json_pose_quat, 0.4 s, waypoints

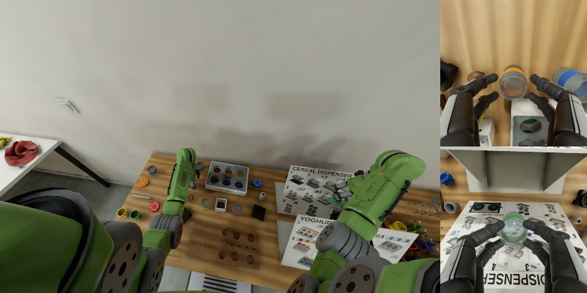R 430 -478 251, 0 0 -100, -5 100 0, 30, tips 19 -22 146, 18 24 146, -18 23 147, -18 -24 147. L 481 234 67, 0 0 -100, 100 -4 0, 53, tips 18 35 147, 18 -34 147, -18 -34 147, -18 35 146. Base. Camera 109 11 876, 63 10 -77, 16 -99 0
{"right": {"position": [0.430, -0.478, 0.251], "rotation": [0.000, -0.025, 1.000, -0.002], "gripper": 0.030, "thumb": [0.019, -0.022, 0.146], "index": [0.018, 0.024, 0.146], "middle": [-0.018, 0.023, 0.147], "ring": [-0.018, -0.024, 0.147]}, "left": {"position": [0.481, 0.234, 0.067], "rotation": [0.002, -0.721, -0.693, 0.000], "gripper": 0.053, "thumb": [0.018, 0.035, 0.147], "index": [0.018, -0.034, 0.147], "middle": [-0.018, -0.034, 0.147], "ring": [-0.018, 0.035, 0.146]}, "base": [0.000, 0.000, 0.000]}

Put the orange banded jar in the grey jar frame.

{"right": {"position": [0.431, -0.478, 0.251], "rotation": [0.001, -0.025, 1.000, -0.001], "gripper": 0.015, "thumb": [0.019, -0.012, 0.143], "index": [0.019, 0.006, 0.140], "middle": [-0.017, 0.006, 0.140], "ring": [-0.017, -0.005, 0.140]}, "left": {"gripper": 0.039, "thumb": [0.018, 0.027, 0.147], "index": [0.018, -0.027, 0.147], "middle": [-0.018, -0.027, 0.147], "ring": [-0.018, 0.027, 0.147]}}
